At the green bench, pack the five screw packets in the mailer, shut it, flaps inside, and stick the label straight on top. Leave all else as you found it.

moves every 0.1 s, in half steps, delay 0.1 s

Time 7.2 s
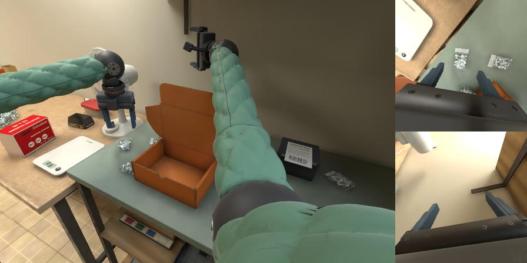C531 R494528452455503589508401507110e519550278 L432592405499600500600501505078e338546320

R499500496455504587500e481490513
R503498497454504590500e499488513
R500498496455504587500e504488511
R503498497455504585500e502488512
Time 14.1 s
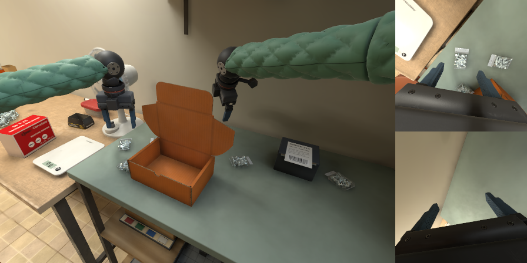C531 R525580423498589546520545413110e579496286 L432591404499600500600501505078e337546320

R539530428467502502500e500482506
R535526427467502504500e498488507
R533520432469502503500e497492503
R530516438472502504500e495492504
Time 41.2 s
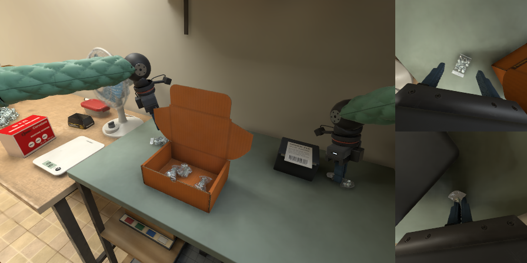C531 R615612363514597479584500554004e603483270 L464592413523597507531499405075e348536335

hold
R501450497 L500530494502500499510
R501406497e513452495 L501562491
R498386494503500501500e521436492 L500572487
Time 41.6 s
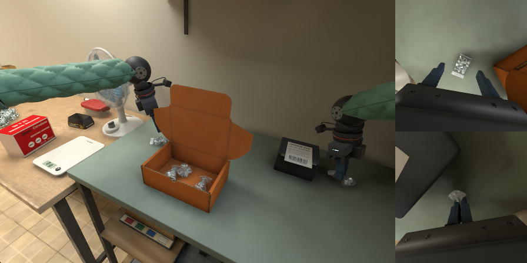C531 R615606363514597479584499555004e604481269 L464597413523597507531500405082e348537335

R485396488503504501500 L498564490
R465420481503510501500 L498556494
R443448472504514500500 L501540497500500500460
R420474462507520502500e510482488 L501524497500500500460
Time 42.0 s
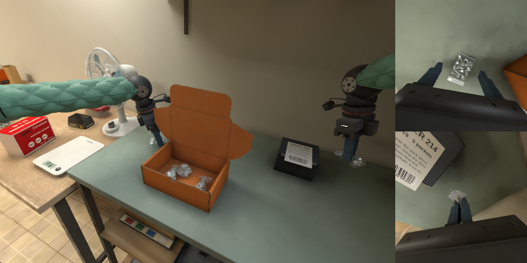C531 R610587360513597481586498551004e611466263 L464610412523597508531500405085e349542331

R404488455509524501500e507484491 L501506497500500500460
R400496450509526501500e504492494 L499496498501498502460
R396498449510528503500e504500494 L499494498501498502490
R398498448510528503500e503506497 L499496498502500499490
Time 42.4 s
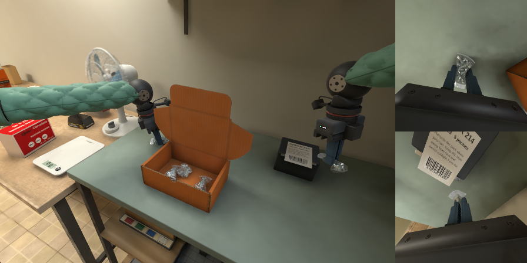C531 R590585351510599486594495535004e615459258 L464612412523597507531500405021e351542331

R395500447509526501500e500506500 L499498496502500499490e514506508
R397494453509526501500e496502506 L499494498500500500470e519494506
R395498452510526503500e492502512
R398504450511526502500 Le518508504
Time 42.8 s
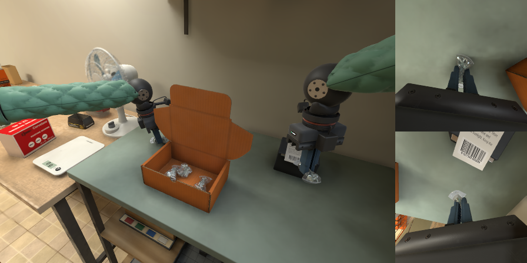C531 R568585341507599491599494515004e617456256 L464612412523597508531500405005e350542331

R397498453511526500500
R401498469509526501500e481516528
R400494488510526503500e470518541
R398498512509526501500e460528553
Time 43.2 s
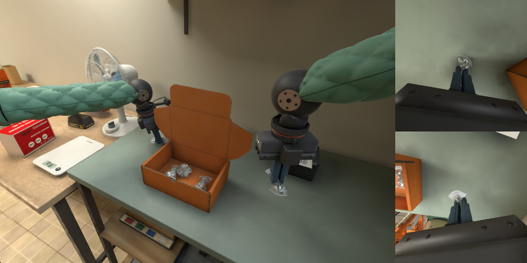C531 R546585334505600498600494495004e615457258 L464612411523597508531500405004e350543331

R401498532511526500500e449530564
R400500546511526500500e442534568
R399496550511526502500e440528567
R402496551511526502500e433532567
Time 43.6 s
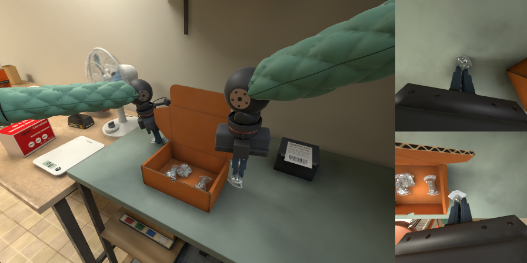C531 R524585341506600504597496476004e606462270 L464612412523597508531500405004e351542331

R402498551511526502500e432536564
R411506548511524500500e431538560
R426520542509520501500e434540552
R453548534506514500500
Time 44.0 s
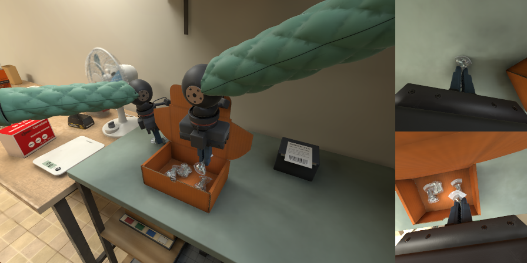C531 R504587353506599510591499458004e593467283 L464612412523597508531500405004e350543331

R483576523504506500500
R500582511
R508570504e475554507
R504540499
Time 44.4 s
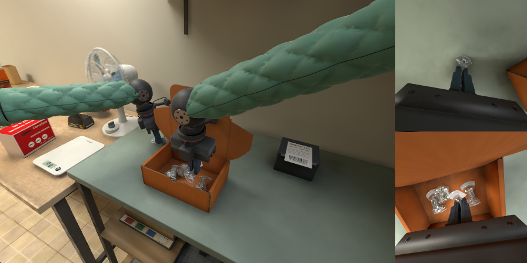C531 R500602358506599512589500454004e584479288 L464612412523597508531500405004e351543331

R501510497
hold
hold
hold
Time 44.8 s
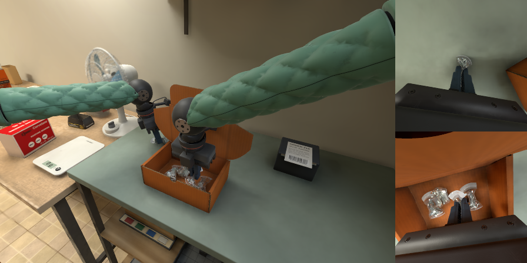C531 R500606358506599512589500454004e583482288 L464612412523597508531500405004e350543331

hold
hold
hold
hold
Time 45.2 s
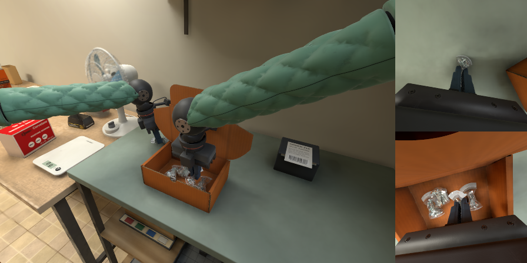C531 R500606358506599512589500454004e583482288 L464612412523597508531500405004e350543331

hold
R500498496500500500526 L501452497
L501408497
L500386504
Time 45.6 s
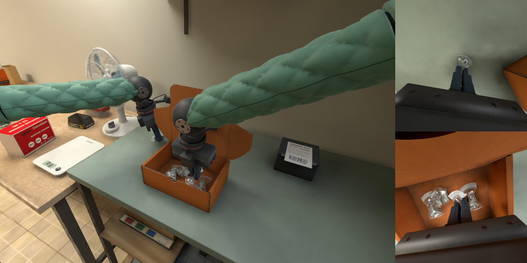C531 R500606358506599512589500454004e583482288 L464606412523597508531500405004e350542331

R500488496 L499400509500498500500
R497452493502492499500 L497418533500494500500
R496416489503482501500e516450498 L494446553500490500500
R501404485503474501500e523438494 L490468570500488500500
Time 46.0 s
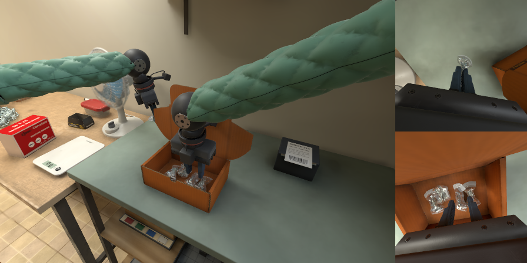C531 R500600357506599513591500458030e584480288 L463587417523597509534500406004e348536336

R506414483504472500500e526446488 L483486570500484500500
R516430481504468500500e528454483 L474494539500482500500
R525446482505466502500e530462478 L464496496503482501500
R532454482505464502500 L454496451503482501500
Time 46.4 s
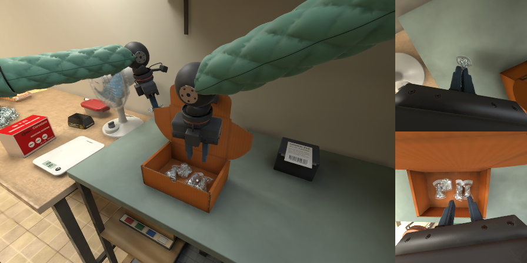C531 R503582354501598518598502482030e593463283 L458585427521597511547500412004e349533338

R533462479505464502500 L452496417500482500500
R537464478505462502500 L449496404500482500500
R537466480505464502500 L450496401499482498500
R540468481504464500500e531472469 L450498401498482501500
